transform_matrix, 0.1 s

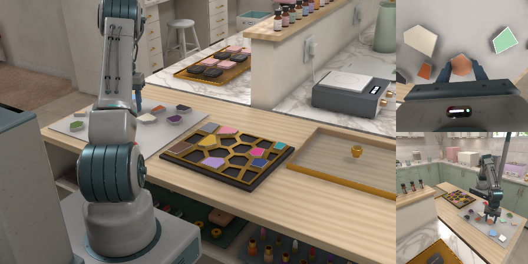R 525 412 26, -1 0 -100, -43 90 1, 51. Camera -381 -544 609, 71 53 -47, 57 -82 -5
matrix: -0.905 -0.426 -0.007 0.525 -0.426 0.905 0.002 0.412 0.005 0.005 -1.000 0.026; gripper: 0.051

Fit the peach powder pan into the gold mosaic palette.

matrix: -0.905 -0.426 -0.007 0.524 -0.426 0.905 0.003 0.412 0.005 0.005 -1.000 0.025; gripper: 0.040
